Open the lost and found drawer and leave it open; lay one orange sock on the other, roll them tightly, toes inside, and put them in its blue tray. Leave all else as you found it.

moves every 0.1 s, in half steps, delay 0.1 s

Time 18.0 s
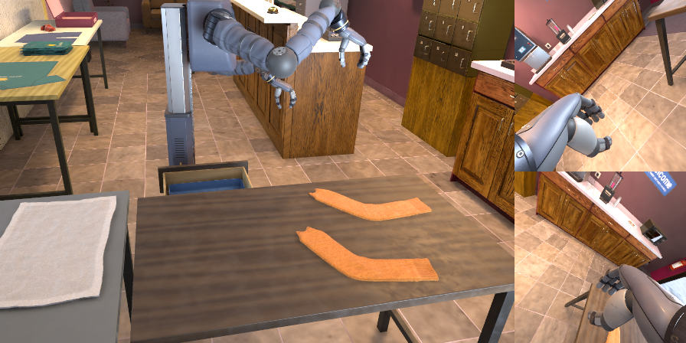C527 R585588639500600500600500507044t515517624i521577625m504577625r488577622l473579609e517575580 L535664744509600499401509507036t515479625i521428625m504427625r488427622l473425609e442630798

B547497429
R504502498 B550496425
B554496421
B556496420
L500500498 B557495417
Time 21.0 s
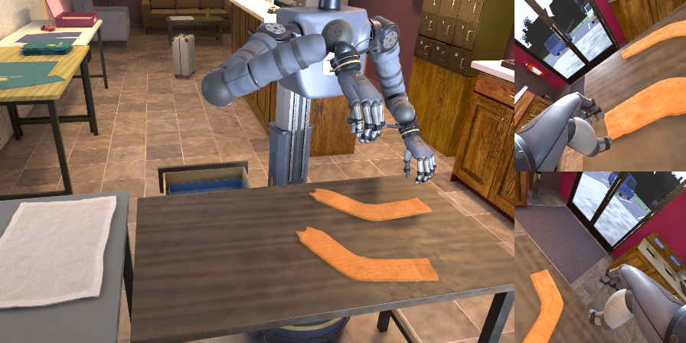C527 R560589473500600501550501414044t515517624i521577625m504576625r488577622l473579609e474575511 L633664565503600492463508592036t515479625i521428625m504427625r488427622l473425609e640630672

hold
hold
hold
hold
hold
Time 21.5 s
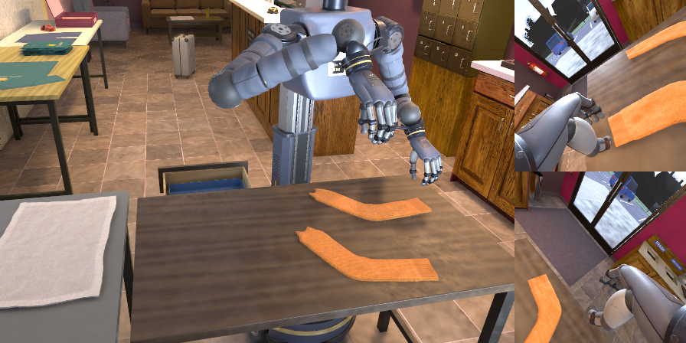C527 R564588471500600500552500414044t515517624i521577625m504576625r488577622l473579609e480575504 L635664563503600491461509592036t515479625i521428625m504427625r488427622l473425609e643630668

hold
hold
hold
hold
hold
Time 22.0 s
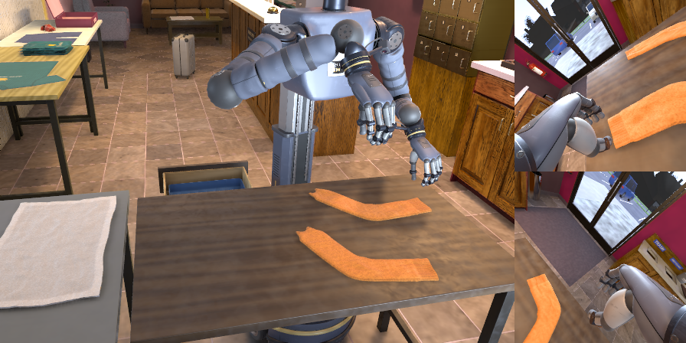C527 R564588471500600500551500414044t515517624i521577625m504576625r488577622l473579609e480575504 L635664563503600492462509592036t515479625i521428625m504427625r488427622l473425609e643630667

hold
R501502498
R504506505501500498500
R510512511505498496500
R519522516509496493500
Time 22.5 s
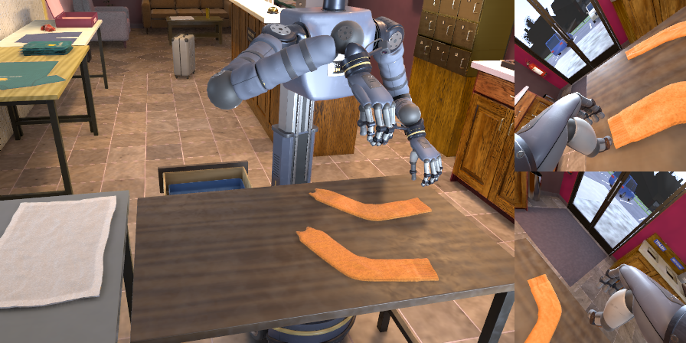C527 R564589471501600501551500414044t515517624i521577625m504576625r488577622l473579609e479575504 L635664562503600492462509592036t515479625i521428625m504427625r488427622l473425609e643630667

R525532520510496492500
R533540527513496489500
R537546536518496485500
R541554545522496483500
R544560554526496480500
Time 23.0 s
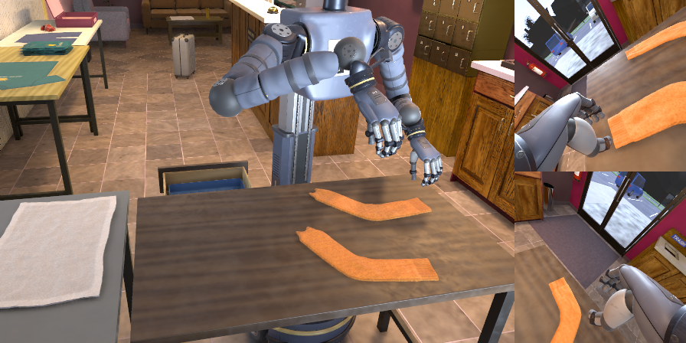C527 R573599479511598514555506417044t515517624i521577625m504576625r488577622l473579609e480580505 L635664562503600492462509592036t515479625i521428625m504427625r488427622l473425609e643630667

R548562564531496479500
R549564574535496477500
R550562584540500475500
R547560593546502474500
R545554599550504471500
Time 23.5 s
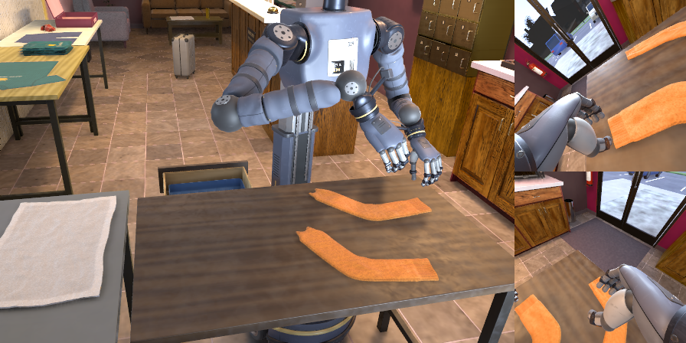C527 R587615499529585544559520422044t515517624i521577625m504576625r488577622l473579609e481592509 L635664562503600492462509592036t515479625i521428625m504427625r488427622l473425609e643630667

R542548605555508470500
R539538607561510471500
R533528608566514472500
R528518605571518475500
R522510599577522476500
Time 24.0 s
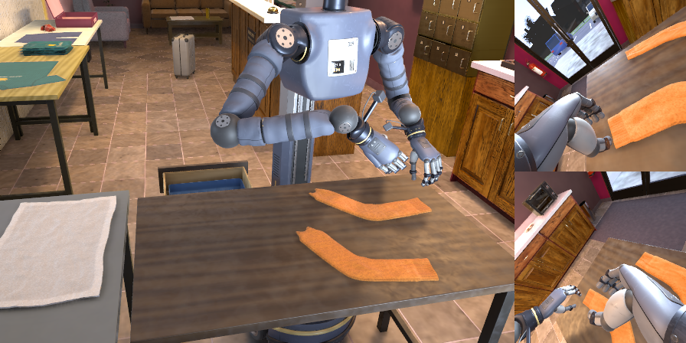C527 R598624529553540575561544434044t515517624i521577625m504576625r488577622l473579609e479608519 L635664562503600492462509592036t515479625i521428625m504427625r488427622l473425609e643630667

R516500586583526478500
R510492573592530483500
R505488559600534488500
R499490544612536492500
R492496525623538497500e475538599
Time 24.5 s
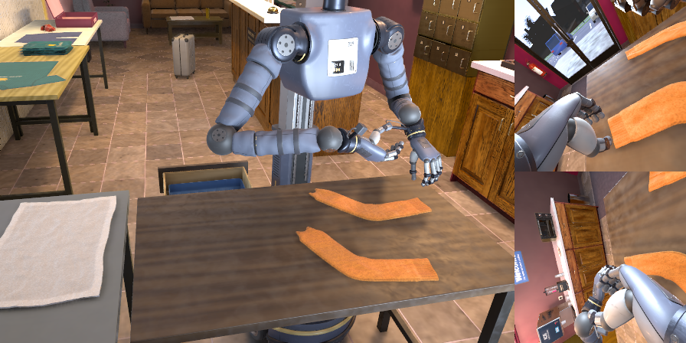C527 R602620548574468559557577471044t515517624i521577625m504576625r488577622l473579609e474622538 L635664562503600492462509592036t515479625i521428625m504427625r488427622l473425609e643630667

R486504512633536500500e473530603
R479516504636534502500e474520601
R474526496634534501500e475510599
R468538495633532500500e475504599
R463548499630532496500e476496598
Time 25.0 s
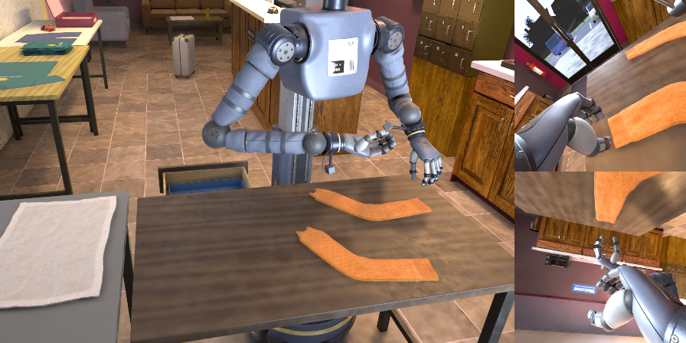C527 R597623546580448470560564548044t515517624i521577625m504576625r488577622l473579609e467629565 L635664563503600492462509592036t515479625i521428625m504427625r488427622l473425609e643630667

R459556503627534494500e477488596
R454560510621534493500e478480594
R450562517616534493500e480476593
R448562525610536491500e481470586
R448560529604538490500e482466580
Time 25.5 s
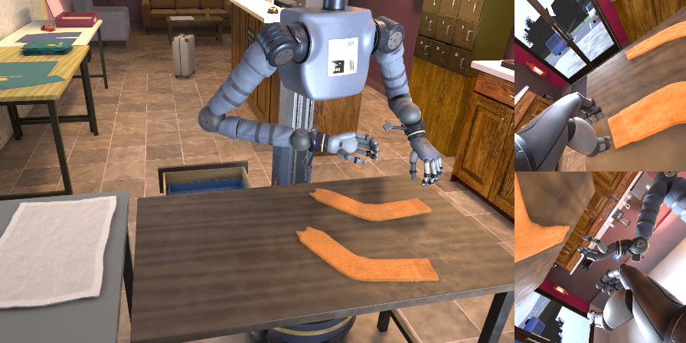C527 R584641547560513421580491559044t515517624i521577625m504576625r488577622l473579609e461625589 L635664563503600492462509592036t515479625i521428625m504427625r488427622l473425609e643630667

R447558534597540490500e485464575
R450552537590540491500
R450546540582538491500
R452542541574538493500e489458554
R456536542565536492500e493462547
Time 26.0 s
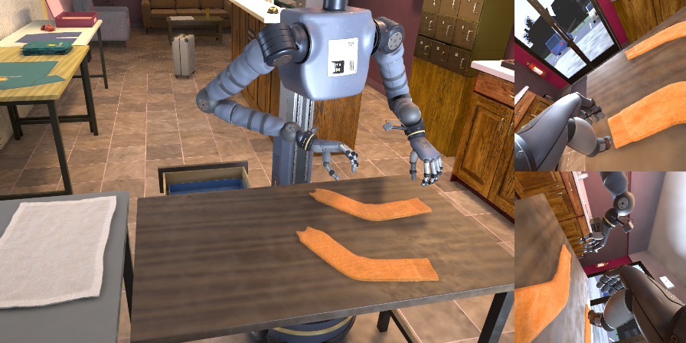C527 R569657557537571441589454502044t515517624i521577625m504576625r488577622l473579609e457615609 L635664563503600492462509592036t515479625i521428625m504427625r488427622l473425609e643630667

R461530537557534494500e494464541
R463524534550532495500e496468535
R470520531543528495500
R475516527534522497500
R480510521526518499500
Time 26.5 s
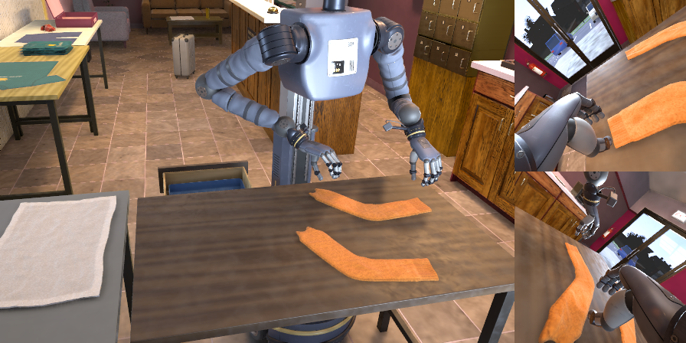C527 R559665568529591471580460455044t515517624i521577625m504576625r488577622l473579609e455606619 L635664563503600492462509592036t515479625i521428625m504427625r488427622l473425609e643630667

R485508514519514500500
R490504508511510497500e500490507
R495502504505504499500e497494501
hold
hold
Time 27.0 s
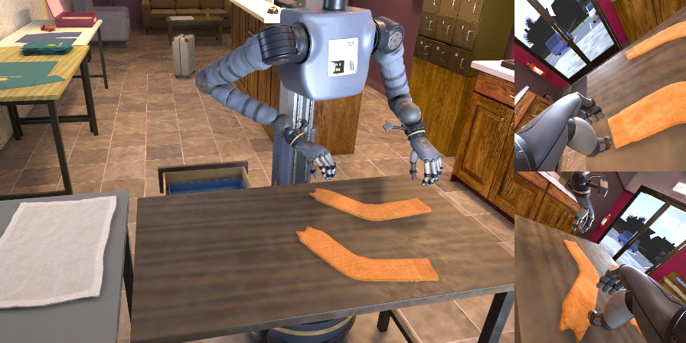C527 R556667571528594480575466443044t515517624i521577625m504576625r488577622l473579609e455602622 L635664563503600492462509592036t515479625i521428625m504427625r488427622l473425609e643630667

hold
R502502501 L500502500
R501508503502500504500 L499510495502500501500
R498518503505500510500 L499522490503500502500
R497530505513500517500 L498540485508500502500
R496540507517500522500 L496552479510500503500
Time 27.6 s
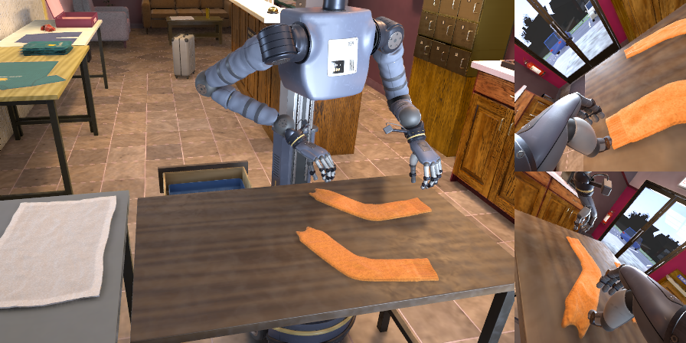C527 R556669572523596482577471443044t515517624i521577625m504576625r488577622l473579609e455604621 L635667561502600493462507592036t515479625i521428625m504427625r488427622l473425609e642631666

R496542507516500524500 L496554476508500502500
R496540507514500520500 L497550482506500501500
R499534506509500512500 L499540490503498502500
R498528503505500508500 L499532495
R499524502 L498524499502500501500
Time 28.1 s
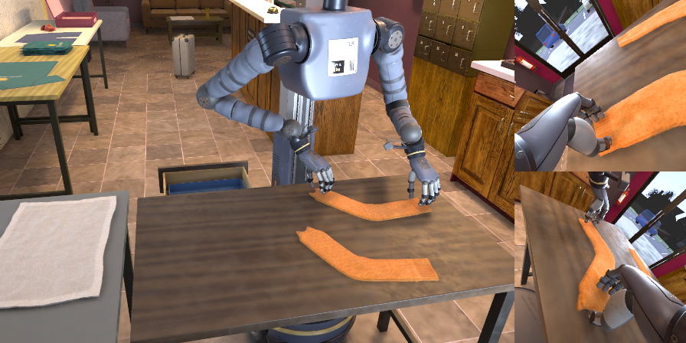C527 R555680574507600494580491440044t515517624i521577625m504576625r488577622l473579609e457613612 L634680557500600500461500592036t515479625i521428625m504427625r488427622l473425609e639635660

R500520500 L500520500
R500514500 L500514500
R500508500 L500508500
hold
L500506500
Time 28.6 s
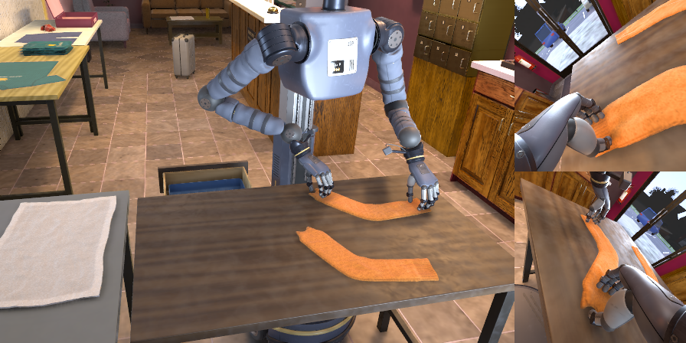C527 R554683574506600495580492440044t515518624i521577625m504576625r488577622l473579609e458614612 L634683557500600500461500592036t515479625i521428625m504428625r488427622l473425609e638635659

hold
Lt500500499
Rt500503501i500496500m500496500r500496500l500497500 Lt500494499i500503500m500504500r500504500l500503500
R501506498t500504500i500495500m500495500r500495500l500496500 Lt500494500i500504500r500505500l500504500
R502506497i500495500m500495500r500495500l500496500 Lt500496500i500504500m500505500r500505500
R503506495t501505500i500495500m500495500r500495500l500496500 Lt500497500i500504500m500504500r500505500l500504500
R506506494498500496500i500495500m500495500r500495500l500496500 Lt500496500i500504500m500504500r500505500l500505500
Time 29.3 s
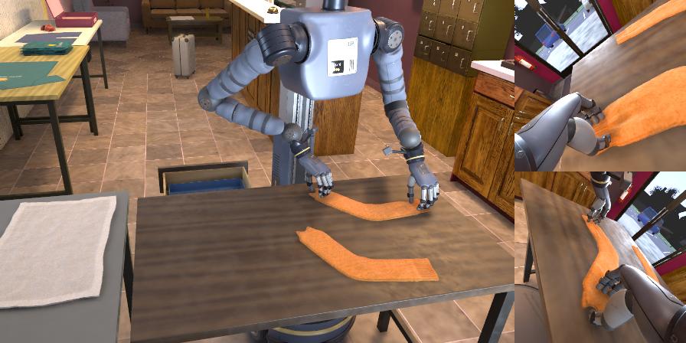C527 R554683574506600495580493440039t514518624i521572625m504572625r488572622l473575609e458614612 L634683556500600500461500592027t515474624i521432625m504432625r488432622l473428609e638635659

R506506494i500495500m500495500r500495500l500495500 Li500504500m500504500r500505500
R506508494t501506500i500495500m500495500r500495500l500495500 Lt500496500i500505500m500504500r500505500l500505500
R507508492497500498500t501507500i500495500m500495500r500495500l500495500 Lt500496500i500505500m500504500r500505500l500505500
R506508494i500494500m500495500r500495500l500495500 Lt500496500i500505500m500504500r500505500l500506500
R506508494t500507500i500494500m500495500r500495500l500495500 Lt500496500i500505500m500504500r500505500l500506500
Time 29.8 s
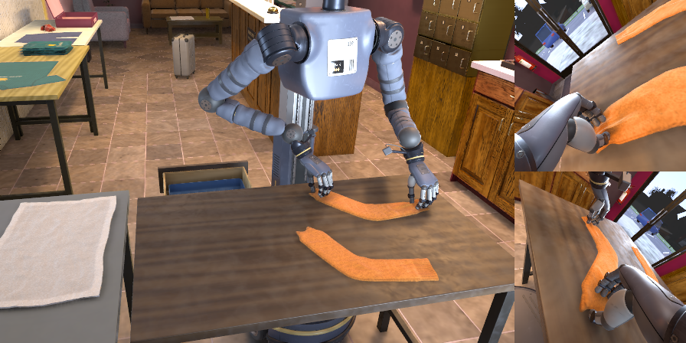C527 R556683573507600495580491440031t515519625i521564626m504564625r488565622l473568609e459615611 L634683556500600500461500592017t515470624i521437625m504438625r488439622l473436610e638635659

R507508492498500496500t500508500i500494500m500495500r500495500l500495500 Lt500496500i500505500m500504500r500505500l500506500
R505508491t500509500i500494500m500495500r500495500l500495500 Lt500496500i500505500m500504500r500505500l500506500
R504510493t501510499i500494500m500495500r500494500l500495500 Lt500495500i500505500m500504500r500505500l500506500
R504510493497502498500t501511499i500494500m500495500r500494500l500495500 Lt500495500i500506500m500504500r500505500l500506500
R507510492t500510499i500494499m500495500r500494500l500495500 Lt500495500i500506500m500504501r500506500l500506500
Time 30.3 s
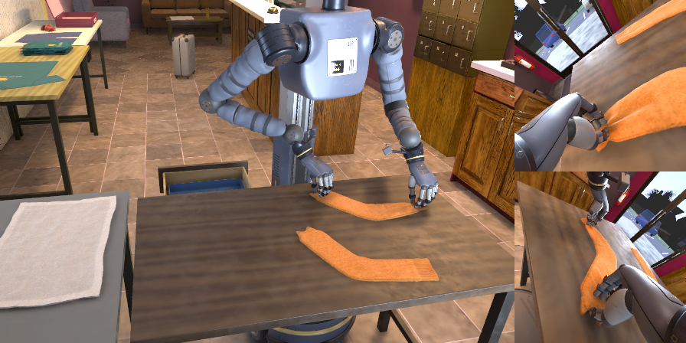C527 R557683572508600494579490440017t515524625i521555626m504556625r488557622l472560609e459616611 L634683557500600499461500592005t515465625i521444626m504444625r488447622l473445610e638635659

R507508492497500498500i500493499m500495500r500494500l500494500 Lt500494500i500507499m500504500
R507508492t500509500m500495500r500494500l500494500 Lt500492500i500508498m500505500
R505502491496500495500t501508500m500495500l500494500 L500502500500500500500t500493499m500506499
R502494489493500491500t500509500e493494500 L499492497t501488496i499508497m500503498
R498468485488500486500t500510499 L498468487495500497500t503471487i498516493m501507496
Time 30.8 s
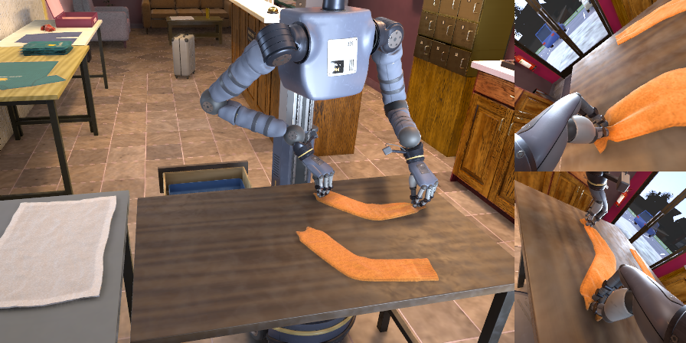C527 R558683571510599493579488440000t515533625i521547625m504549626r487548622l472551610e460617611 L634683556500600499461500592000t515462626i521448626m504449626r488453622l473451610e638635659

R493440477481500477500 L496440476491500495500t506457477i497524488m501510494
R488430469479500473500t502521492i499490496m500495497 L493426468489500496500t507454473i497527486m501512493
R488430462480500474500t504536483i497482491m501490494 L492426463487500495500
R488430451482500475500t507546473i496475487m502487493 L489430452484500492500e498508461
R487432441483500478500i495476487m502488493 L488432439482500491500
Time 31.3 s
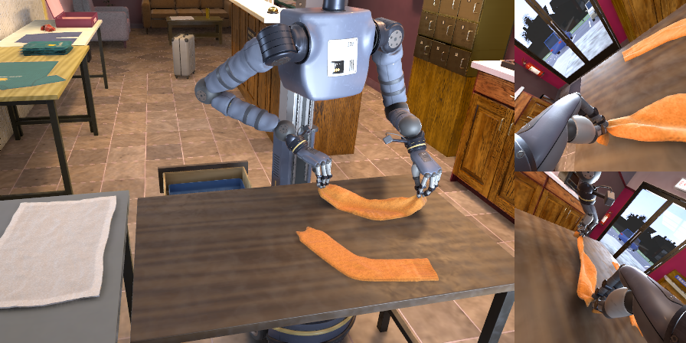C527 R557669564528593478575465444000t514538625i522548625m503547625r488547622l472549609e455608616 L633669550504600492461509592000t513456624i522450626m503449625r488453622l473451610e638637654

R483442431485502482500 L485440428481502493500m503512493
R480452428488504486500 L479452422483504494500t508460475
R478468424492506490500 L474468415487504495500
R476482423496508495500 L468482406489506496500
R473494421499510497500 L465494400490510497500e487500413
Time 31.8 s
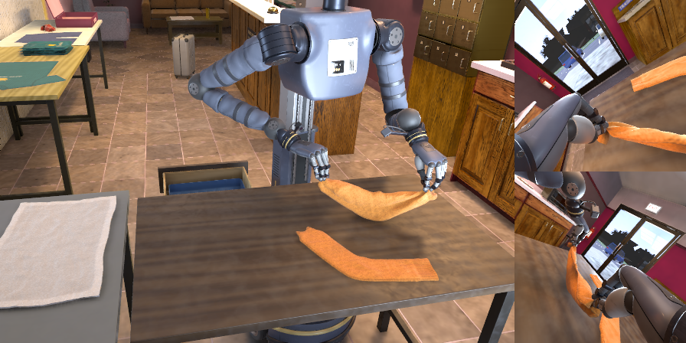C527 R553654546541585467567447447000t514539625i522548625m504547626r488547622l472549609e449604611 L628654530509597476464525590000t512455624i521451625m501449625r488453622l473451610e634640638

R472500423500510500500 L461500397492512498500e515484409
R471502424501510503500 L464502397493510500500e531472405
R472502423501512503500 L464502397493510500500e515470409
R470504421502512501500 L463504399494510499500e489476414
R469504423500512500500 L461504397494510499500e473476416
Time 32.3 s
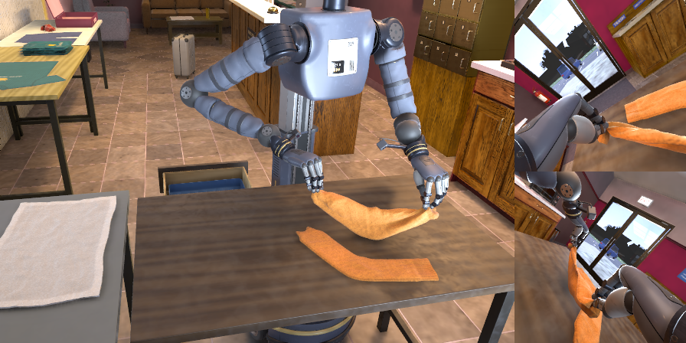C527 R545653525538585464562447441000t514539625i522548625m504547626r488547622l472549609e445606596 L618654502509595469473532591000t512455624i521451625m501449626r488453622l473451610e636636613

R469502423499510502500 L461504397493510500500
R472500423501510503500 L461502397491512499500
R472502423502512501500 L461504397492512498500e487450413
R471502424502512501500 L463504399494510499500t509466478e501430405
R473502428501510503500 L466504401493510500500i497521488e494420405
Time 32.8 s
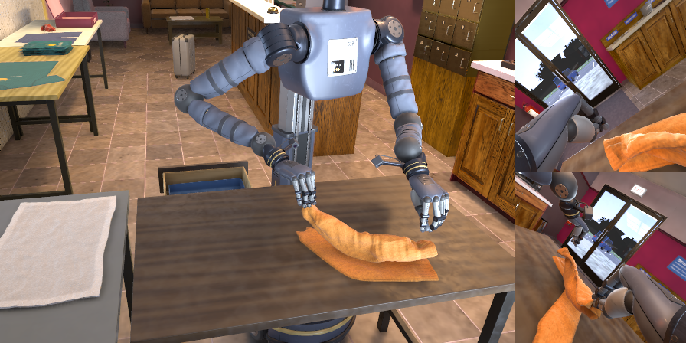C527 R537654504534586461556449435000t514539625i522549625m504547626r488547622l472549609e443607582 L607654475507593463483538591000t512449621i521454624m502450625r488453622l473451610e629627590

R476500432501510503500 L468504409493508500500e477418414
R480502448 L477502433496506500500t503508503i500495501m502499500r500496500l500497500e475434433
R487500467500504500500 L486500457497504501500l500496499e479454457
R494500487 L495500481t504497499i499502499m502503499e489476479
R499498497500502500500 Lt506477487i498514493m502509495
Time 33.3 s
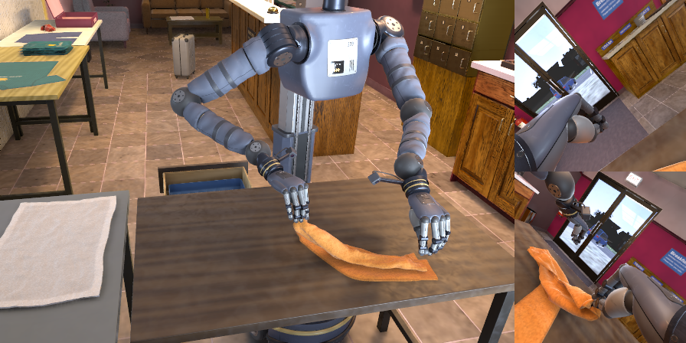C527 R531655488530587460552450431000t514539625i522549625m504547626r488547622l472549609e443605571 L600655454505591459489542590000t512450622i521451625m503449625r488450622l473449609e624608570

Lt505480489i499512495m501508496
Lt503490495i500506498m501505498
Lt501497498i499502500m500504499
Lt499506501i498497501m500501500
Lt499508502i500496501m500501500
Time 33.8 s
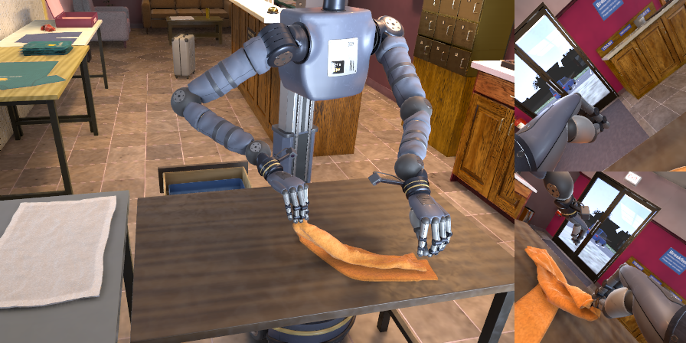C527 R531655488530587460551450430000t514539625i522549625m504547626r488547622l472549609e443605571 L600655453505591458489542590000t514449621i524452625m503449626r488449622l473447609e624607570

Lt500506501m501500500
Lt500504501i501497501
Lt499503500
Li501497501m499500500
L501504503t499505500i502495501m499498500r500499500l499499501
L503508511504500500500t498513502i503489503m499491501r499491500l498492501
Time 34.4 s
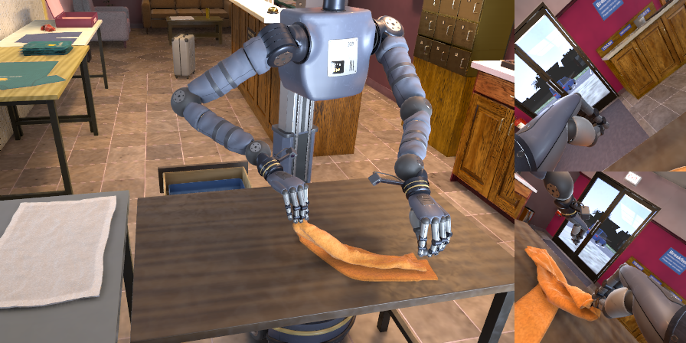C527 R531655488530587460551450430000t514539625i522549625m504547626r488547622l472549609e443605571 L600655453505591458489542590000t513452620i523453625m503450626r488449622l473447609e624607570

L504516521509498501500t498524502i503478504m498482502r500486500l499486501e517500506
L507524532512496503500t499526502i503474504m500481501r500485500l500483500e526498506
L508530537514494504500t500517501i500482502m501487500e528498508
L510532538515494502500t501507500i500493498m502494499r500492500l501493499e529496506
L507532539515494502500t502502501i499494498e527494505
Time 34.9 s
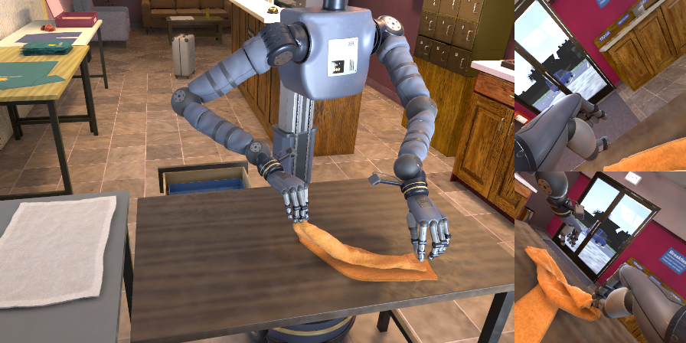C527 R531655488530587460551450430000t514539625i522549625m504547626r488547622l472549609e443605571 L601661461504594467485533593033t511479623i525432629m502429627r487432622l472428610e628608571

L509532540517494503500i498496497e526494504
L509532540517494503500t502499501i498497499l500499500e524492503
L510532538517494503500i498500499e521494503
L509532540517494503500e515502507
L509532540517494503500e512508512
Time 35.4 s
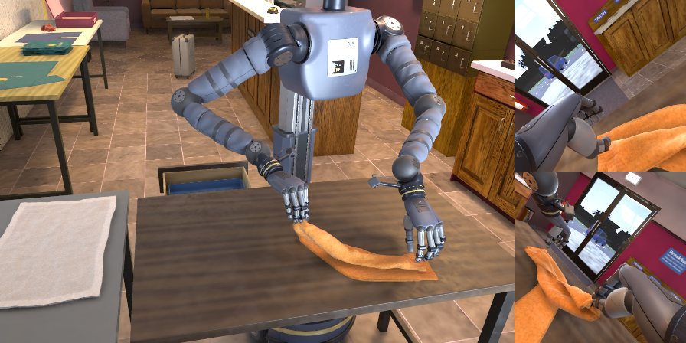C527 R531655488530587460551450430000t514539625i522549625m504547626r488547622l472549609e443605571 L604670472504598482479519596035t513479624i522428626m503428626r487428622l473426609e635606572

L506532536514494504500t501500500m501501499e507510511
L506532529512496503500t501499500i499500499
L505530519509498501500t501499501
L503528511
L500526504
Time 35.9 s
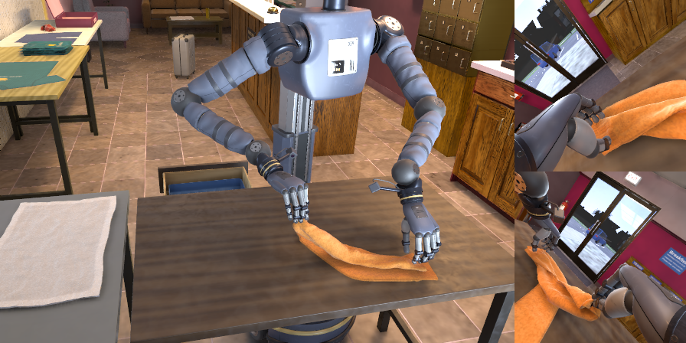C527 R531655488529587460551450430000t514539625i522549625m504547626r488547622l472549609e443605571 L605678480502600492475508597034t514478624i521429625m504429625r487428622l473426609e637609575

L500524500
L500520500
L500514500
L500508500
hold
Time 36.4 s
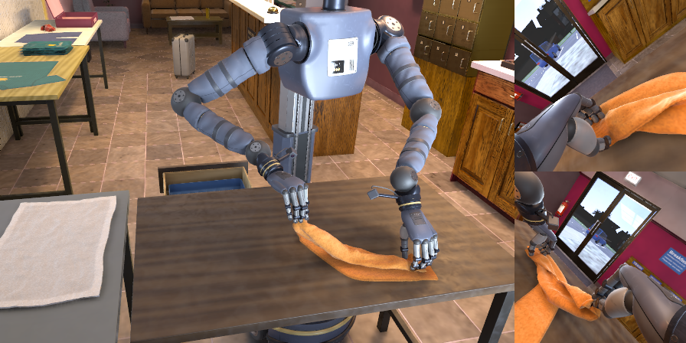C527 R531655488530587459551450430000t514539625i522549625m504547626r488547622l472549609e443605571 L605683480502600492476508597033t514477625i521429625m504429625r487428622l473426609e634611575

L500506500
Lt501501500
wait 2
Lt501498500i500501501m500502501r500503500l500503500
Lt501495500i500504500m500504500r500506500l500505500
L500506500502500501500m500505500l500505500
Lt501495500i500506500m500505500r500506500l500505500
Lt501496500m500505500r500506500l500505500
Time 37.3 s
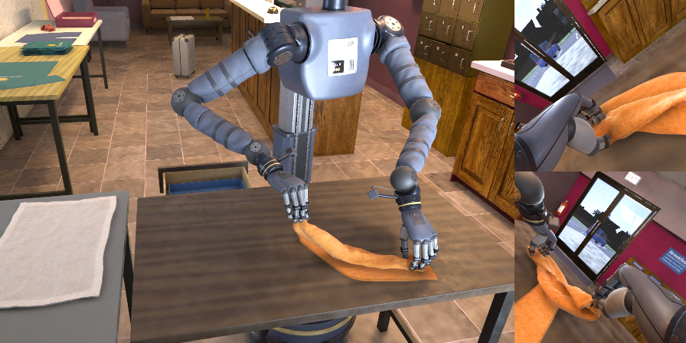C527 R531655488530587459551450430000t514539625i522549625m504547626r488547622l472549609e443605571 L605683480502600493476507597027t514474624i521432625m504432625r487433622l473430609e634610575

L502504501502500501500t500496500i500505500m500505500r500506500l500505500
Lt500496500i500506500m500505500r500506500l500505500
L502506501503498499500t500496500i500506500m500505500r500506500l500505500
Lt500495500i500506500m500505500r500506500l500505500
L502506501502500501500t500495500i500507500m500505500r500506500l500505500
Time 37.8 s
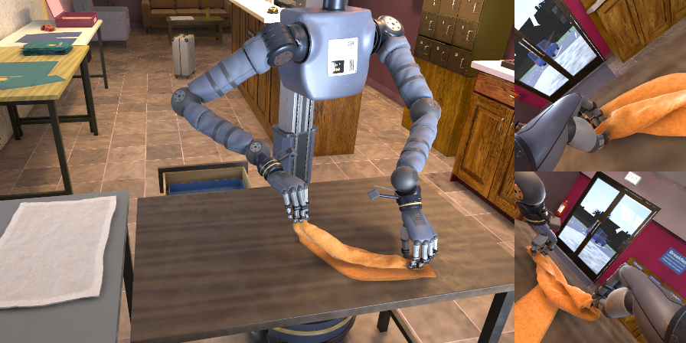C527 R531655488530587459551450430000t514539625i522549625m504547626r488547622l472549609e443605571 L605683480502600494475506597015t515469625i521439626m504439625r487442622l473438609e633610575

L502506501503500502500t500494500i500507499m500505500r500506499l500505500
Lt500494500i500508499m500505500r500506499l500505500
Lt500493499i500508499m500505500r500505500l500505500
L502506504503500499500t500492499m500505500l500505500
L502506504504500500500t500496499i500508498m500505500l500505500
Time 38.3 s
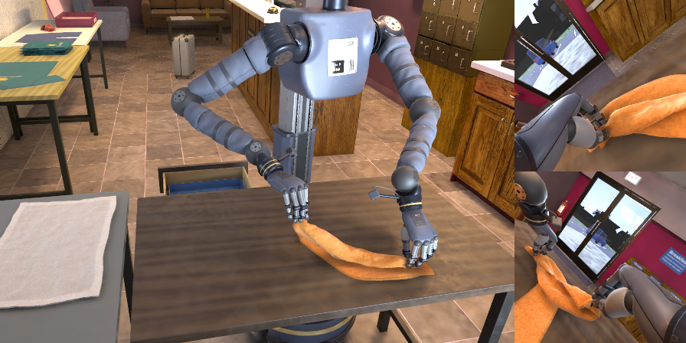C527 R531655488530587459551450430000t514539625i522549625m504547626r488547622l472549609e443605571 L605683479501600495475505597005t515465625i522446627m504446626r487451622l473446609e633610574

L502508501t501488496i499508497m500503498
L502506501t503471488i498517493m500507496
L502502501t505457478i496524489m501511494
L503482495496502500500t506454474i497527487m501512494
L504458489492504498500
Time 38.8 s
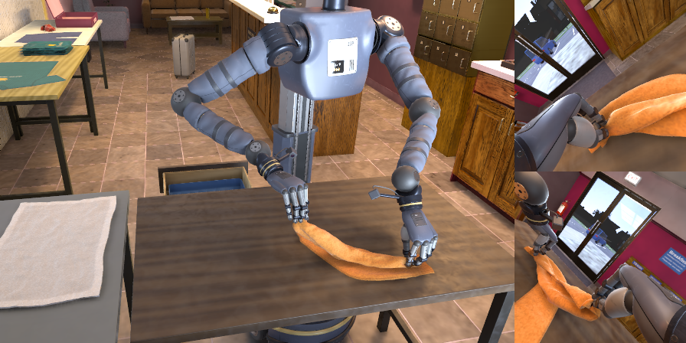C527 R531655488530587459551450430000t514539625i522549625m504547626r488547622l472549609e443605571 L605683480501600497475503597000t515463625i521448626m504448625r487453622l473451609e632609574

L504444486488504497500e531482500
L500444488488504497500
L501458491492502498500t507455474i497527486m501512494
L500474493494502499500
L500488496m499513493
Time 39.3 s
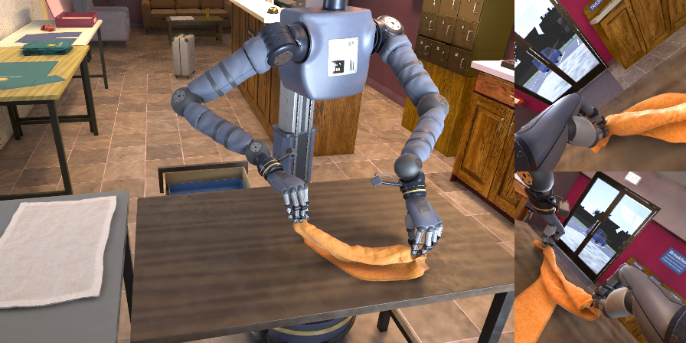C527 R531655488530587460551450430000t514540625i522549625m504547626r488547622l472549609e443605571 L605671476503599488478512597000t515463625i521448626m506448625r487453622l473451609e639606574

L500496500
Lm496513493
hold
hold
Lt506456474i496529485
